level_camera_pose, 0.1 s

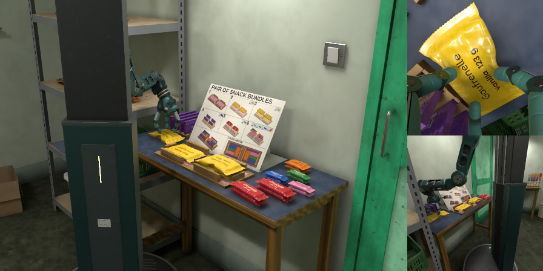R -168 683 1957, 0 100 0, -89 0 45, 61, tips 0 -38 153, 33 19 152, -34 20 152. Base. Camera 730, 0 34 94, 100 -1 0
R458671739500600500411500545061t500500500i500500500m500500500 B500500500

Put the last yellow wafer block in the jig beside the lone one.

R458672739500600500411500545052t500502500i498499500m502499500
